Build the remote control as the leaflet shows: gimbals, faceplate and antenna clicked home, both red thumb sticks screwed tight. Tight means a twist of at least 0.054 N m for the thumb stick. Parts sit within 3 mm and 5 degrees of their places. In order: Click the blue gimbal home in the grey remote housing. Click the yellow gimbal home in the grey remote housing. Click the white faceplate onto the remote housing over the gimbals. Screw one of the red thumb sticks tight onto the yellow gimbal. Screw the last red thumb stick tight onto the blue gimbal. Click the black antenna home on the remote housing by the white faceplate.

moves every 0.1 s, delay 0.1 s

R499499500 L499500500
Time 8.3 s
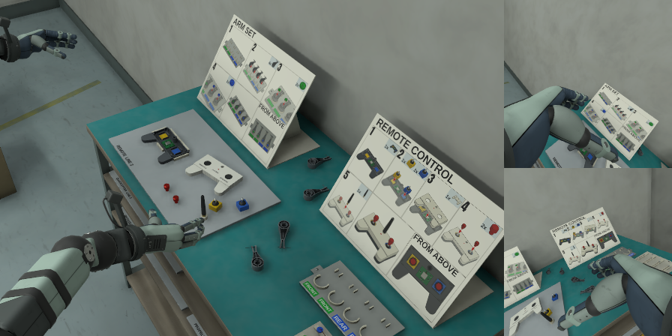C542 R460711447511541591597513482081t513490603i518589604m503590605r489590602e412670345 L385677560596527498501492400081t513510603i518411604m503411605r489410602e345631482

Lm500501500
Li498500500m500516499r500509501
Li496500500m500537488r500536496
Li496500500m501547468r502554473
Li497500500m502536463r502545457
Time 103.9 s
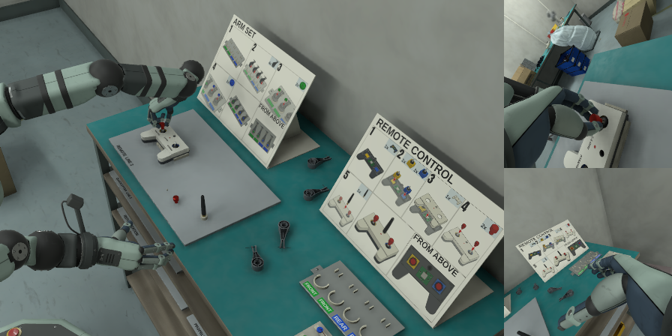C542 R448711435542541581585513449081t513490603i518589604m503590605r489590602e367670356 L432761593500600501600500499010t513472605i520449606m505449605r492466554e407691546

L498499499500541500500r500500498
L498499499500542500500
L499500500500542500500
L499500500500541500500
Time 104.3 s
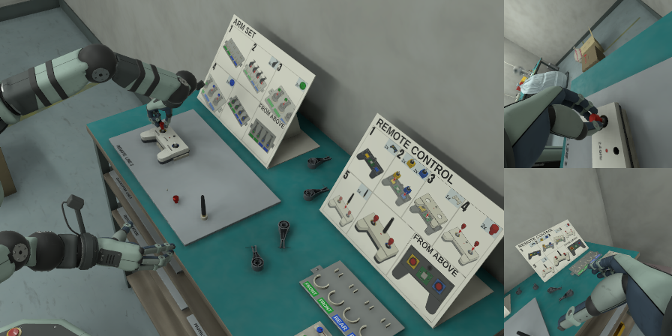C542 R448711435542541581585513449081t513490603i518589604m503590605r489590602e367670356 L432760593500600500582500442010t513471605i520448606m505449605r492466553e405676542

L499500500500541500500e489471490
L499500500500541500500
L498500500500541500500
L498500501500541500500
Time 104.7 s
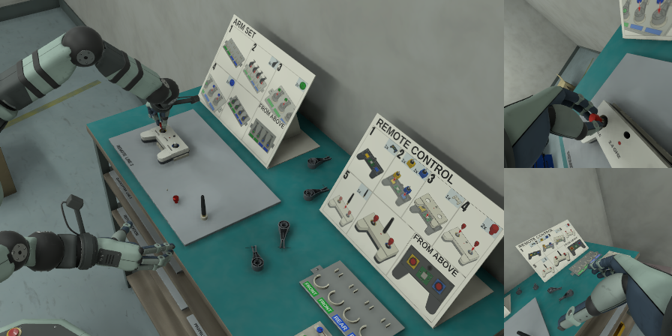C542 R448711434542541581585513449081t513490603i518589604m503590605r489590602e367670356 L432760593500600501534501406010t513471605i520448606m505449605r492466552e399664539

L499500501499541499500
L499500501499541499500
L499501501500541500500
L499501501500541500500
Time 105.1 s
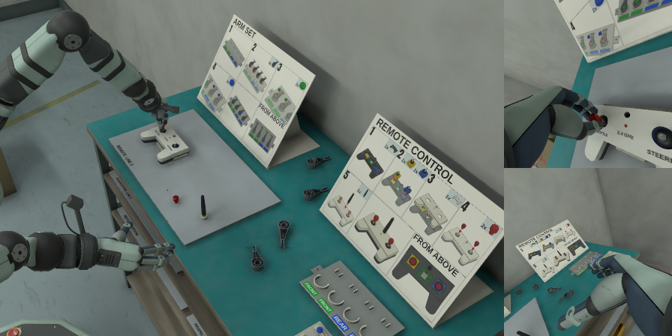C542 R448711434542541581585513449081t513490603i518589604m503590605r489590602e367670356 L431760593500600501475501403010t513471605i520448606m505449605r492466552e393656541

L499500501499542500500
L499500501499542499500
L499501501500541499500
L499501500500541500500
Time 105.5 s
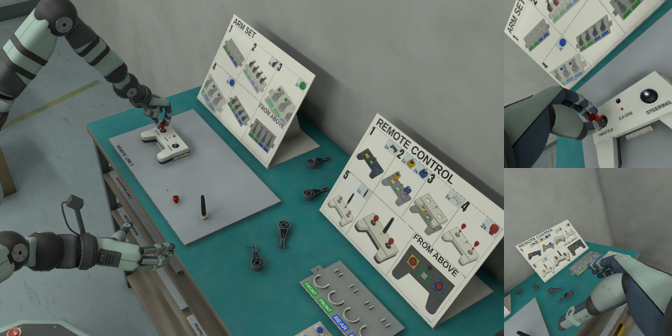C542 R448711435542541581585513449081t513490603i518589604m503590605r489590602e367670356 L431760593501600501425501434010t513471605i520448606m505449605r492466552e384653553

L500500500500542500500
L500500500499541500500t499496499r500499499
L499500500500534500500
L499500500500524500500
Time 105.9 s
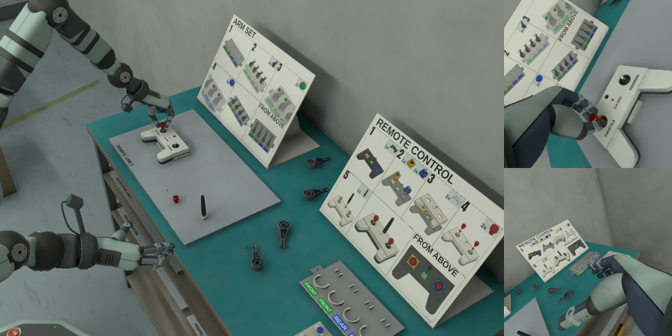C542 R448711435542541581585513449081t513490603i518589604m503590605r489590602e367670356 L431760593500600501401500484010t512471605i520448606m505449605r492465552e377656565

L500500500500513500500
hold
hold
L499500499t500493498i500503499m500502499
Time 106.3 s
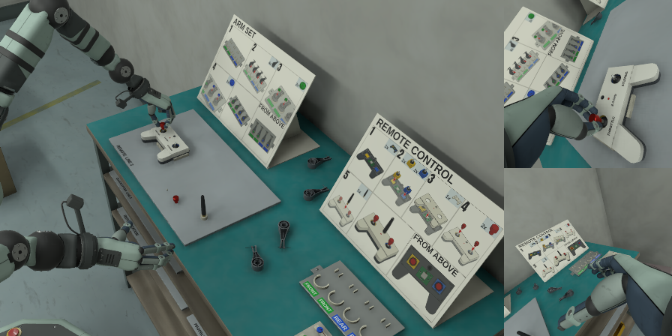C542 R448711435542541581585513449081t513490603i518589604m503590605r489590602e367670356 L431761593500600501400500495010t512472605i520449605m505449605r492465552e377658567

L498500499t501487496i499506498m500505498
Lt502480492i499510496m500508496r500500498
Lm500509496
Li498509497r500500498
Lr500500498
hold
Lr500499498
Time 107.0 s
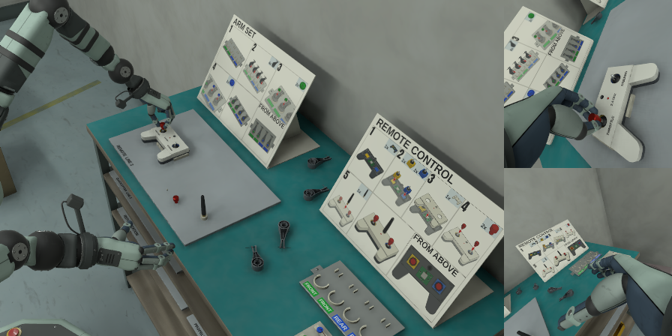C542 R448711435542541581585513449081t513490603i518589604m503590605r489590602e367670356 L431761593500600501400500495008t512470604i520449605m505449605r492465548e377657567

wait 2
L499499499500503500500
L499499499500509500500
L500499500500513500500
L500499500500515500500
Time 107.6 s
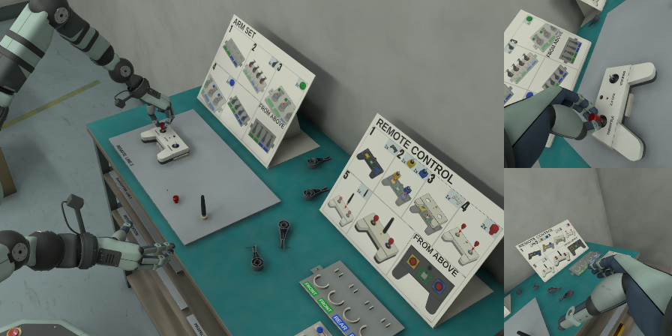C542 R448711435542541581585513449081t513490603i518589604m503590605r489590602e367670356 L431761593500600501400500503008t512470604i520449605m505449605r492464547e376659568

L499499499500515499500
L499499499500514499500
L499499499500514500500
L500499499500514500500
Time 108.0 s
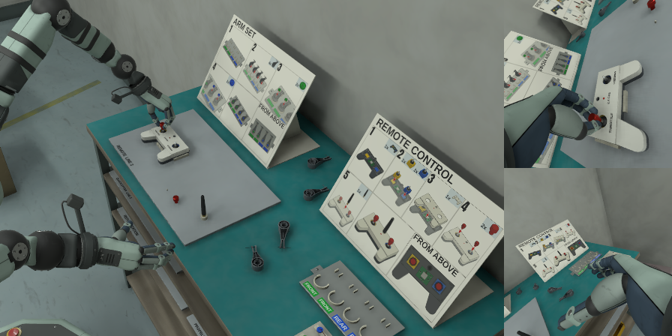C542 R448711435542541581585513449081t513490603i518589604m503590605r489590602e367670356 L431761593501600501403500524008t512470604i520449605m505449605r492464547e376662571

L500499499500512500500
L499499499500509500500
L499499499500506500500
L499499499500505500500i499510497
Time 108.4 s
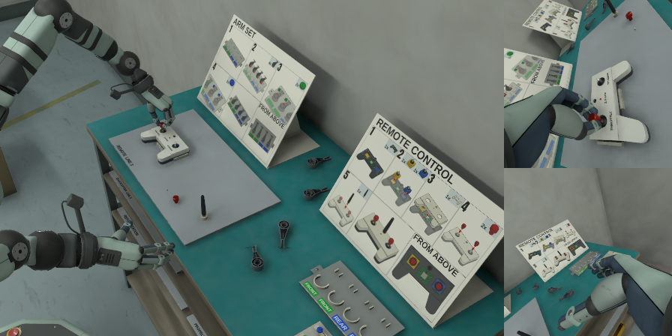C542 R448711435542541581585513449081t513490603i518589604m503590605r489590602e367670356 L431761593500600501408500539008t512470604i520449605m505450605r492464547e376664573

L499499499500504500500
L499499499500504500500
L499499499500505500500
L499499499500505500500
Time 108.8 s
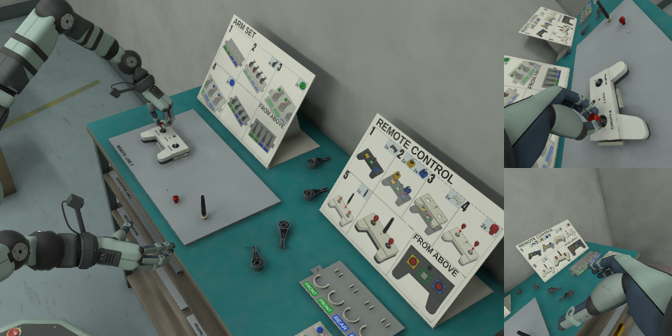C542 R448711435542541581585513449081t513490603i518589604m503590605r489590602e367670356 L431761593500600501411500545007t512470604i521450605m505450605r492464547e376665574

L499499499500505500500
L499499499500505500500
L499499499500505500500
L499499499500504499500
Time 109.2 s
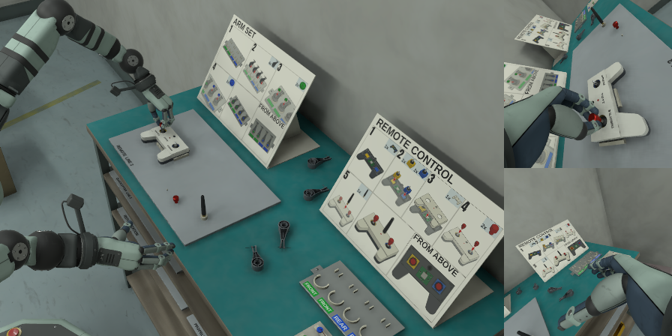C542 R448711435542541581585513449081t513490603i518589604m503590605r489590602e367670356 L431761593500600501414500552007t512470604i521450605m505450605r492464547e377667575

L499499499500507499500t503482493
L499499499500511500500
L499499499500498500500
hold
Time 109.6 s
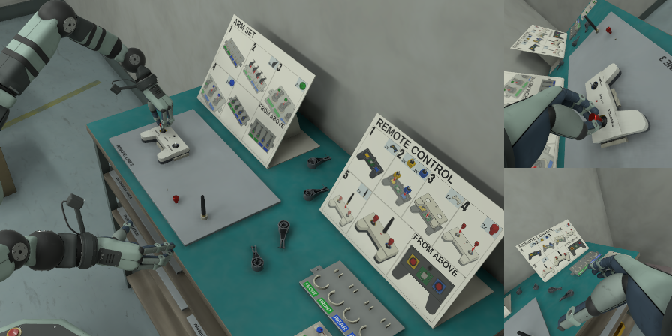C542 R448711435542541581585513449081t513490603i518589604m503590605r489590602e367670356 L431761594501600501420500560007t513470604i521450605m505450605r492464547e377668575

hold
hold
hold
L499499499500501500500
L499499499500505500500
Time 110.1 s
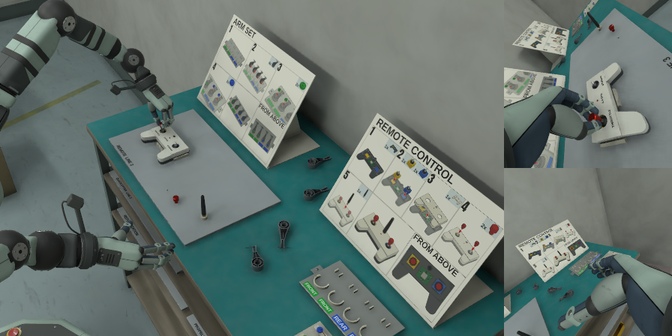C542 R448711435542541581585513449081t513490603i518589604m503590605r489590602e367670356 L431761594501600501416500555007t513470604i521450605m505450605r492464547e376668575

L499499499500510500500
L499499499500512500500
L499499499500512500500i497509496m500508497
L498499499500511500500
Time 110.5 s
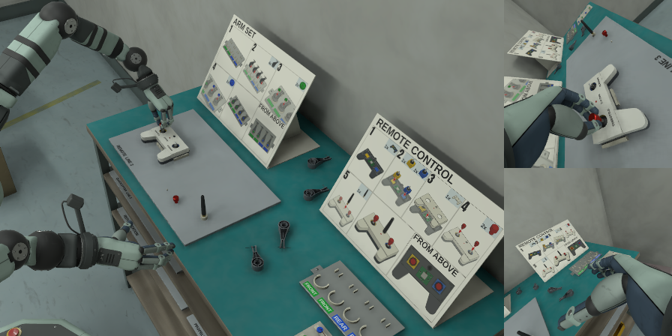C542 R448711435542541581585513449081t513490603i518589604m503590605r489590602e367670356 L431761594501600500425500566007t513470604i521450605m505450605r492464547e377671577

L498499499500510500500m500507497
L498499499500507500500t502481492i498511496m500508496
L498499499500504500500t502480491
Lt501481493
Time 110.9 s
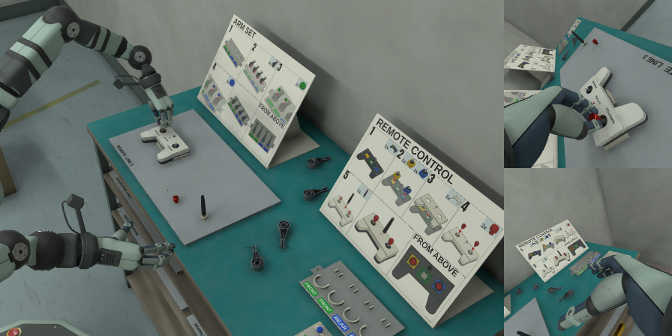C542 R448711435542541581585513449081t513490603i518589604m503590605r489590602e367670356 L431761594501600500433500575007t514470604i521450605m505450605r492464547e377674578

L498499499500501500500t501479491i497512495m499509496
Lt501477489i497514494m499510495
Lt501475488
Li497514494m500510495
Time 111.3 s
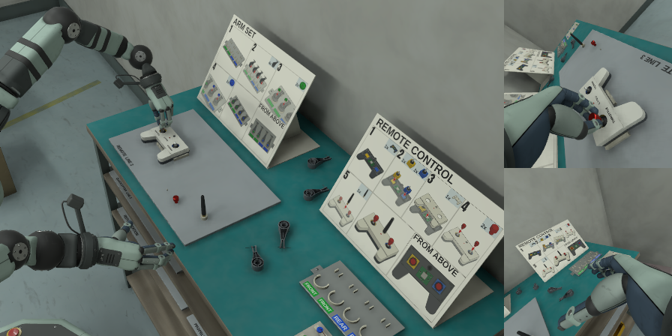C542 R448711435542541581585513449081t513490603i518589604m503590605r489590602e367670356 L431761594501600500434500576006t514469604i522450605m505450604r492464547e377674578

Lt501476489
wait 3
Lt500482492i497510496m500508496
Lt500494498i499503499m500503499
Lt500501500i500499500m500499500
hold
Li500499500m500499500
Lt500501500m500499500
Lt500503500i500497500m500497500
Lt499508500i500493500m500493500r500501502
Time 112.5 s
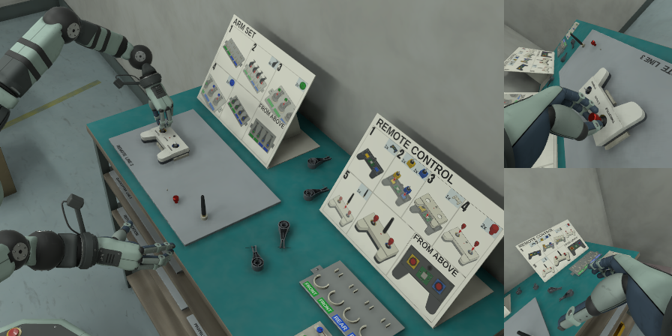C542 R448711435542541581585513449081t513490603i518589604m503590605r489590602e367670356 L431761594500600500434500575011t514472604i522448605m505448605r492464547e377674578

Li499494500m501492500r500501504
Lt499505500i498497500m501495500r500502505
Lm501500500r500501505
Lr500501504
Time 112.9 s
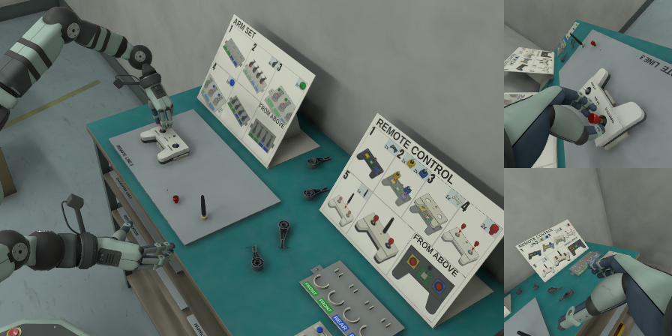C542 R448711435542541581585513449081t513490603i518589604m503590605r489590602e367670356 L431761594500600500434500576025t513478604i521442605m505440605r492466552e377674578

Lr500500503
hold
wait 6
L500498498t500497500i500502500m500502500
L501497498501500499500t500495500i500504500m500504500
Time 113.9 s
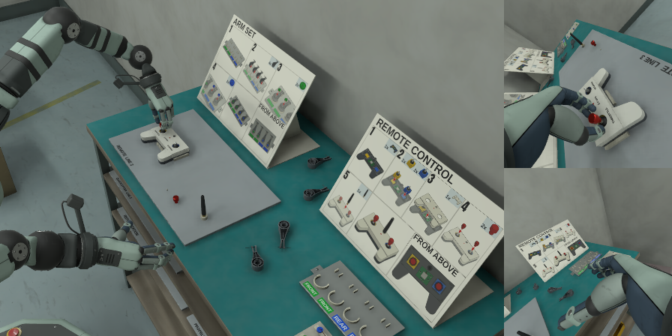C542 R448711435542541581585513449081t513490603i518589604m503590605r489590602e367670356 L431761594500600500434500576024t513479604i520443605m506442605r492466555e377674578

Li500504500
L499499499t499496500i500504500m500504500
Lt499496500i500504500m500504500
Lt500496500i500504500m500504500
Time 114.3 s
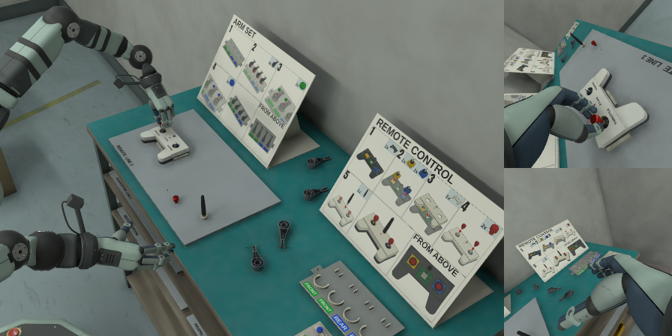C542 R448711435542541581585513449081t513490603i518589604m503590605r489590602e367670356 L431760593501600501434500576015t513474605i520447605m506447605r492466555e377673578

Lt500501500i500505500m500504500
Li500503500m499500500
Lt501489496i499504498m499504498r500500499
Lt502478492i498507497m499507496r500500498
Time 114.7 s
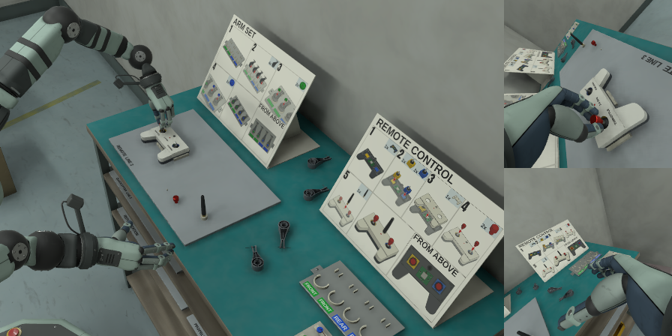C542 R448711435542541581585513449081t513490603i518589604m503590605r489590602e367670356 L431760593501600501434500576011t513474605i520451605m505450605r492466555e377673578

Lt502478492m500508496
Lt502482493r500500498
L499498499500501500500i499508497r500500498
L499498499500506500500t502482493r500500498
L499499499500512500500i498509497r500500498
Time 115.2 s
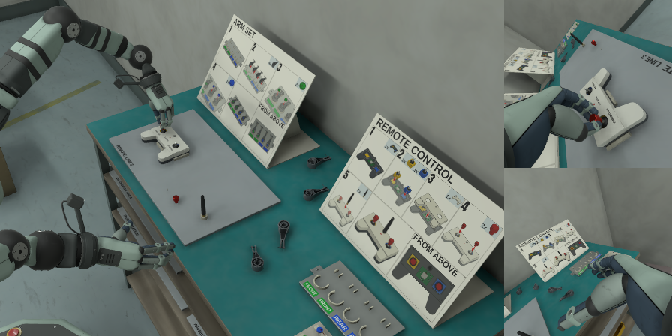C542 R448711435542541581585513449081t513490603i518589604m503590605r489590602e367670356 L431760593501600501435500576008t513471604i520450605m505450604r492466552e377674578

L499499499500515500500t501481492i498509496m499509496r500500498
L499499499500515500500r500500498
L499499499500511500500i498510496r500500498
L499499499500508500500r500499498
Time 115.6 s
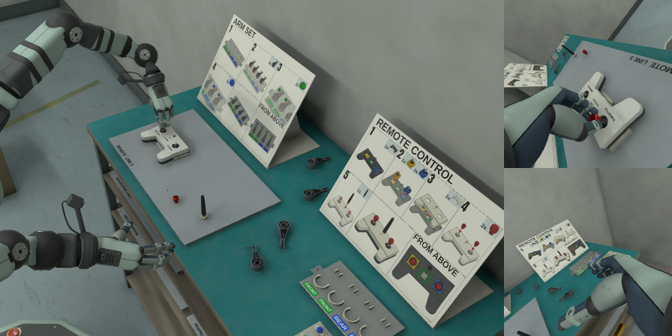C542 R448711435542541581585513449081t513490603i518589604m503590605r489590602e367670356 L431760593501600501452500588008t514470604i520450605m504450604r492466550e378680580

L499499498500497500500
hold
Lr500499499
L499499499
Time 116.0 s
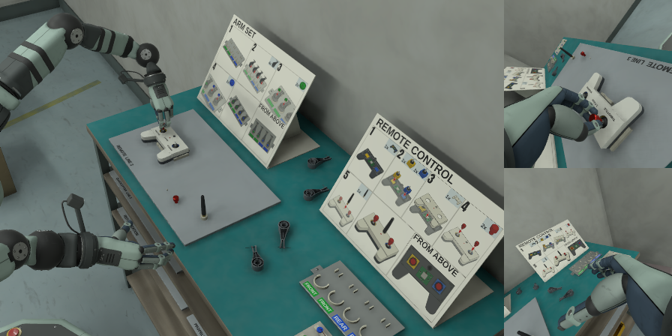C542 R448711435542541581585513449081t513490603i518589604m503590605r489590602e367670356 L431760593501600501451500587007t514470604i520450605m504451604r492465548e378679580

hold
L499499499500502500500
L499498499500506500500
L499498499500509500500t499481492r500499499
L499499499500510500500
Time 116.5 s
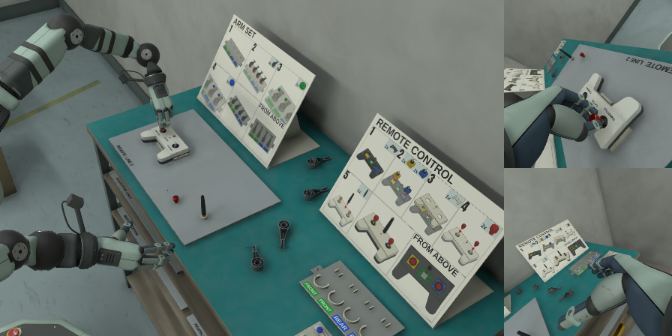C542 R448711435542541581585513449081t513490603i518589604m503590605r489590602e367670356 L431760593501600501456500590007t514470604i520450605m504451604r492464547e378681581

L499499499500509500500t498484494i499509497m501507497
L499499499500508499500
L499499499501507499500t498483494
L498499498501506500500t498480492i498511496m500509496
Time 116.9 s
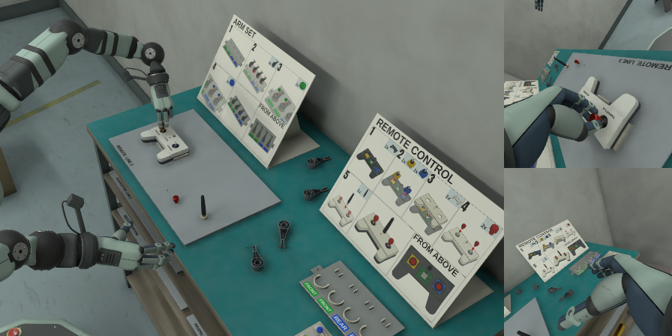C542 R448711435542541581585513449081t513490603i518589604m503590605r489590602e367670356 L431760594501600501467500595008t514470604i521450605m505450604r492463547e378685582

Lt498478490i497512495m499510495
Lt498476489
hold
hold
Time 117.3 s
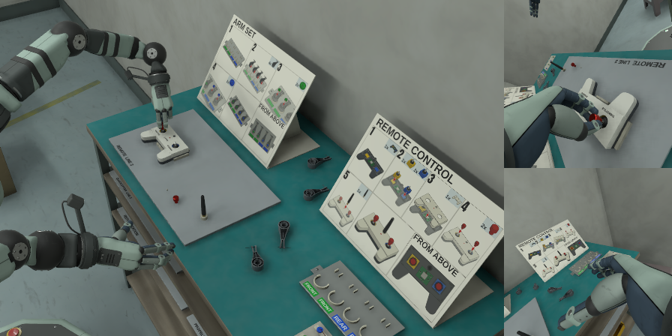C542 R448711435542541581585513449081t513490603i518589604m503590605r489590602e367670356 L431760593501600501471499596007t513470604i520450605m504451604r492463547e378685582

L499498499500501500500
hold
hold
hold
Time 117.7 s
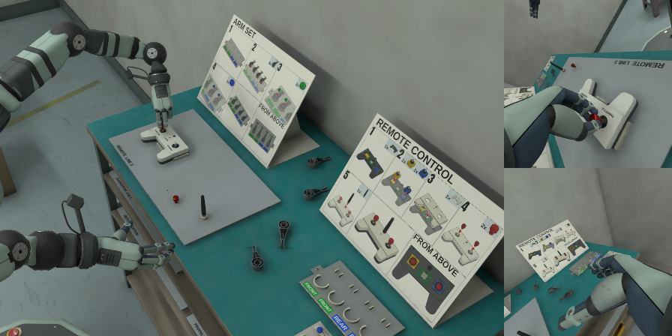C542 R448711435542541581585513449081t513490603i518589604m503590605r489590602e367670356 L431760593501600501472499596007t513470604i520450605m504451604r492463547e378686582

hold
Lt499480492i498511496m500509496
Lt499492497i499504498m500504498
Lt500501500i500499500m500499500
hold
Lm500499500
Lt500500499i500499500m500499500
Lt500502500i500498500m500498500
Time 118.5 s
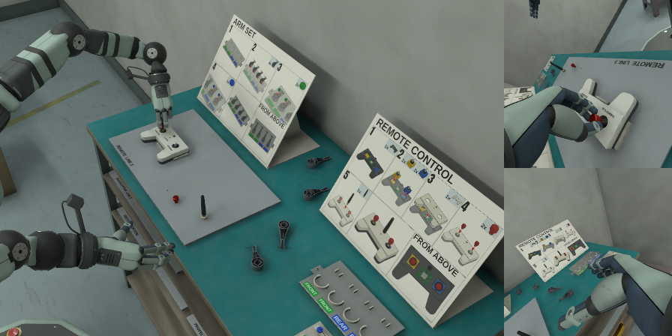C542 R448711435542541581585513449081t513490603i518589604m503590605r489590602e367670356 L431760593501600501472499596012t513472604i520448605m504448605r492463547e378686582

Lt500506500i500494500m500494500r500501502
Lt500507500m501494500r500502505
Lt500505500i500497500r500503505
Lm501499500r500502505
Lr500501504
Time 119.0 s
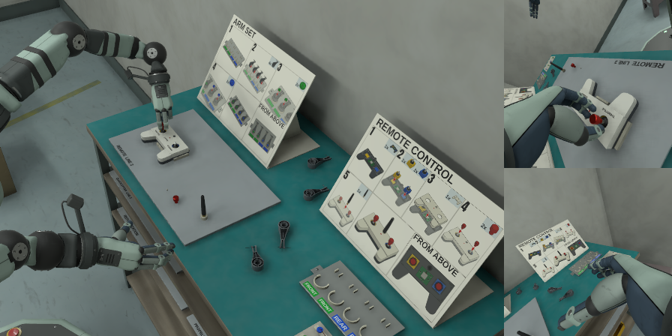C542 R448711435542541581585513449081t513490603i518589604m503590605r489590602e367670356 L431760593501600501472499596023t513479604i520443605m505442605r492466551e378686582

Lr500500503
hold
Lr500500501
hold
Lr500500501
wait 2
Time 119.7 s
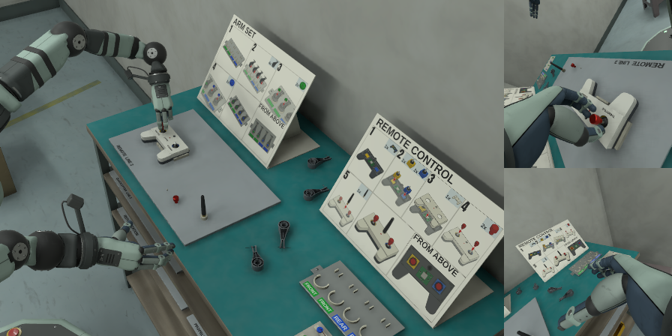C542 R448711435542541581585513449081t513490603i518589604m503590605r489590602e367670356 L431760593501600501472499596024t513479604i520443605m505443605r492466556e378686582

hold
L499499499500502500500
L499499499500504500500
L499499499500504500500
hold
L499499498500493500500
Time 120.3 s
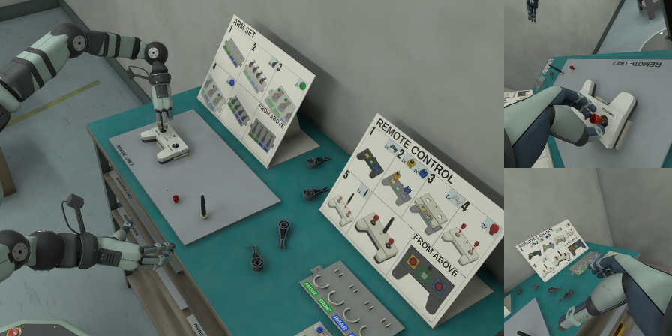C542 R448711435542541581585513449081t513490603i518589604m503590605r489590602e367670356 L431760593501600501476499597024t513479604i520443605m505443605r492466556e378687583

L499499498500482500500
L499498497500468499500
L498498498500457499500
L498497500500452500500
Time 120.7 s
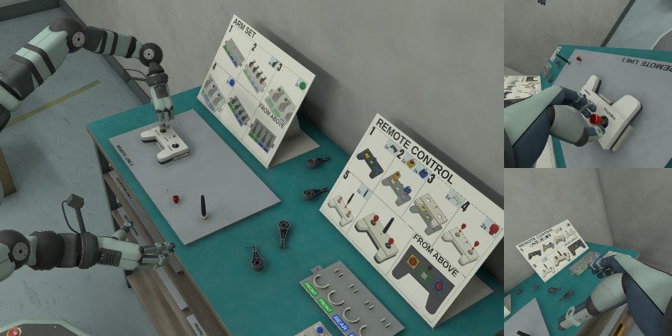C542 R448711435542541581585513449081t513490603i518589604m503590605r489590602e367670356 L431760593501600501446500584024t513479604i520443605m505443605r492466556e378675578

L498498500500451500500
L499499499500452500500
L499500499501454500500
L499500499501462500500e499479483
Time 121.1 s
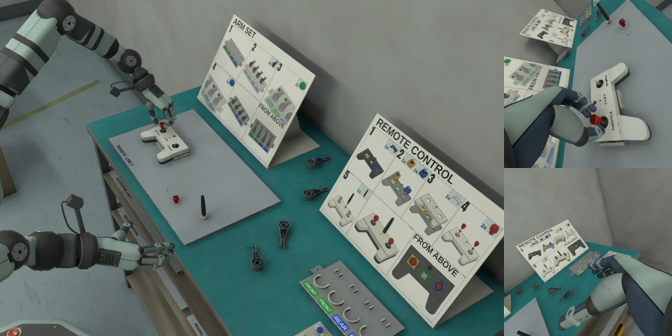C542 R448711435542541581585513449081t513490603i518589604m503590605r489590602e367670356 L431760593501600500404500529024t513479604i520443605m505443605r492466556e378661569

L499499499501473499500
L499499500500485499500
hold
hold
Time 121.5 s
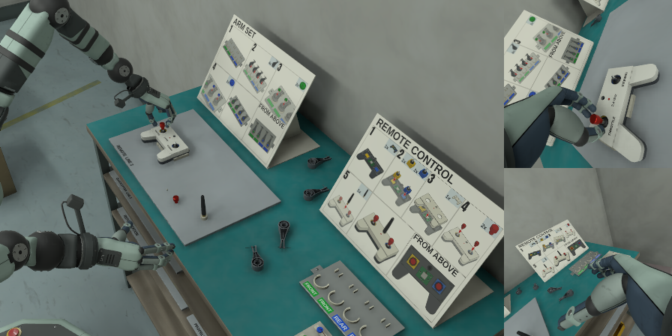C542 R448711435542541581585513449081t513490603i518589604m503590605r489590602e367670356 L431760593501600501400501494024t513479604i520443605m505443605r492466556e377657566

hold
L501500499i500501500
L501500499500500501500t500496500i500504500m500504500
hold
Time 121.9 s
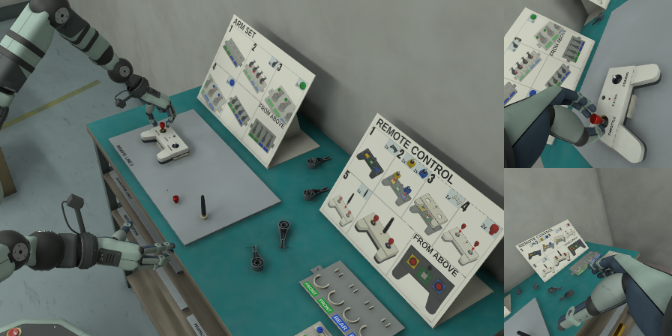C542 R448711435542541581585513449081t513490603i518589604m503590605r489590602e367670356 L431760593501600501400501495023t513479604i520443605m505443605r492466556e378657566

Li500504500
Lt500497500i500504500m500504500
Lt500497500i500504500
Li500505500m500504500
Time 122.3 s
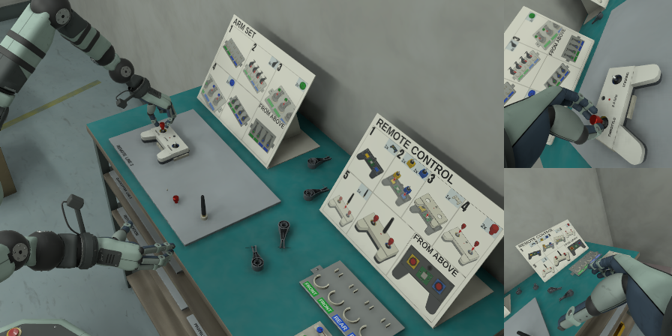C542 R448711435542541581585513449081t513490603i518589604m503590605r489590602e367670356 L431760593500600501400500495014t513475604i520449605m505448605r492466556e378657566

Lt499497500i500505500m500504500
Lt499502500i499500500m500504500
Lt500491497i499504498m500503498r500500499
Lt502481493i498508496m500506496r500500498
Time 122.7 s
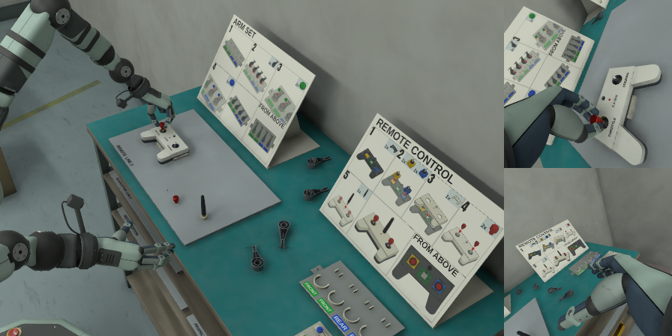C542 R448711435542541581585513449081t513490603i518589604m503590605r489590602e367670356 L431760593500600501400500495011t513475604i520451605m505451605r492466555e378657566

Lt502480493i498509497m500506496r500500497
Lt502483494i498508497
L499499499500501500500t502483494i498509497m499508497r500500498
L499499499500507500500r500500498
L499499500500512500500t502482493m499508496r500500498
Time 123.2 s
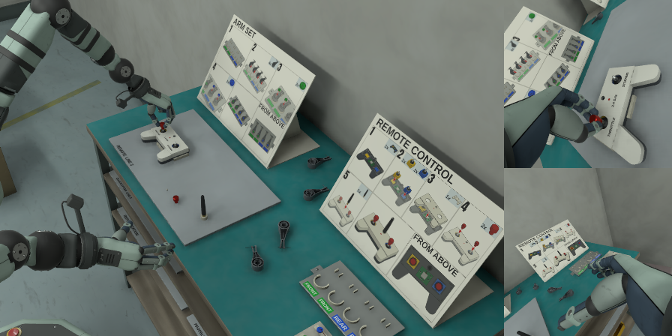C542 R448711435542541581585513449081t513490603i518589604m503590605r489590602e367670356 L431760593500600501400500496008t513472604i520452605m505451605r492466552e378658566

L500499500500515500500m500508496r500500498
L499499500500515500500t501481493i498510496r500500498
L499499500500516499500m500508496r500500498
L499499499500516499500
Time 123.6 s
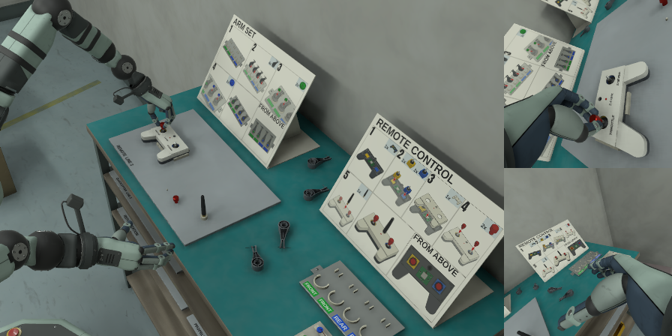C542 R448711435542541581585513449081t513490603i518589604m503590605r489590602e367670356 L431760593500600501402500517008t514471604i520451605m505451604r492466550e377661570

L500499499500515500500t500481492i498511495m500508496r500499498
L500499499500515500500t499480491i498513495m500509496
L499499499500516500500t499478490i498514494m500509495
L499499499500515500500t498478490r500499499
